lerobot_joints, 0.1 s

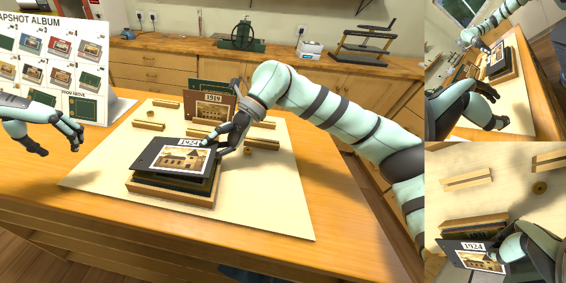R joints 91 60 -51 94 -81 100 -73, 517 -57 84, -26 95 -15, -20 -21 -96, 0, tips 12 33 104, 20 41 105, 5 44 105. L joints 85 81 -38 101 147 -95 -1, 526 224 101, 0 0 -100, -25 97 0, 36, tips 13 -15 104, 20 -63 105, 6 -64 105. Torso joints 111. Base. Head -10 23. Camera 254 -15 336, 73 -16 -66, -17 -98 6
{"right_j1.pos": 90.7, "right_j2.pos": 60.4, "right_j3.pos": -50.6, "right_j4.pos": 93.6, "right_j5.pos": -81.1, "right_j6.pos": 100.4, "right_j7.pos": -72.9, "right_grip.pos": 0, "right_thumb_x.pos": 12.5, "right_thumb_y.pos": 32.5, "right_thumb_z.pos": 103.9, "right_index_x.pos": 20.2, "right_index_y.pos": 41.5, "right_index_z.pos": 105.4, "right_middle_x.pos": 4.8, "right_middle_y.pos": 43.6, "right_middle_z.pos": 104.9, "left_j1.pos": 85.0, "left_j2.pos": 80.7, "left_j3.pos": -38.1, "left_j4.pos": 101.5, "left_j5.pos": 146.5, "left_j6.pos": -95.0, "left_j7.pos": -1.0, "left_grip.pos": 44, "left_thumb_x.pos": 12.9, "left_thumb_y.pos": -15.4, "left_thumb_z.pos": 104.4, "left_index_x.pos": 19.7, "left_index_y.pos": -63.4, "left_index_z.pos": 105.5, "left_middle_x.pos": 5.6, "left_middle_y.pos": -63.8, "left_middle_z.pos": 105.2, "t1.pos": 110.9, "forward.pos": 0.0, "left.pos": 0.0, "turn_left.pos": 0.0, "pan.pos": -10.1, "tilt.pos": 23.1}

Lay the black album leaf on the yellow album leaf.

{"right_j1.pos": 91.4, "right_j2.pos": 60.4, "right_j3.pos": -51.1, "right_j4.pos": 93.5, "right_j5.pos": -81.6, "right_j6.pos": 101.1, "right_j7.pos": -72.6, "right_grip.pos": 0, "right_thumb_x.pos": 18.4, "right_thumb_y.pos": 61.6, "right_thumb_z.pos": 87.9, "right_index_x.pos": 14.6, "right_index_y.pos": 25.5, "right_index_z.pos": 97.5, "right_middle_x.pos": 4.2, "right_middle_y.pos": 30.0, "right_middle_z.pos": 96.8, "left_j1.pos": 85.0, "left_j2.pos": 80.7, "left_j3.pos": -38.1, "left_j4.pos": 101.5, "left_j5.pos": 146.5, "left_j6.pos": -95.0, "left_j7.pos": -1.0, "left_grip.pos": 44, "left_thumb_x.pos": 13.1, "left_thumb_y.pos": -15.1, "left_thumb_z.pos": 104.4, "left_index_x.pos": 19.6, "left_index_y.pos": -63.5, "left_index_z.pos": 105.4, "left_middle_x.pos": 5.5, "left_middle_y.pos": -63.0, "left_middle_z.pos": 105.3, "t1.pos": 110.9, "forward.pos": -0.1, "left.pos": 0.0, "turn_left.pos": 0.0, "pan.pos": -10.0, "tilt.pos": 23.1}
